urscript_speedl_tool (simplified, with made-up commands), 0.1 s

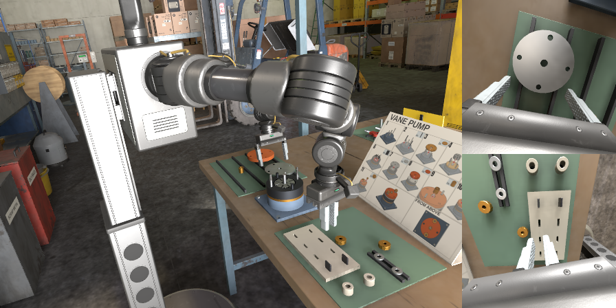R 202 490 691, 0 100 0, -85 0 -53, 18. L 126 535 1240, 9 97 -23, -93 0 -36, 110. Base. Camera 575, -4 37 93, 99 11 0

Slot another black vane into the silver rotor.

right: speedl(in_tool([0.182, 0.027, 0.083, -0.05, -0.01, 0.52]), a=5)
right: rq_move(214)
left: speedl(in_tool([0.000, 0.000, 0.000, 0.00, 0.00, 0.00]), a=5)
left: rq_move(0)
set_base([0.000, 0.000, 0.00])
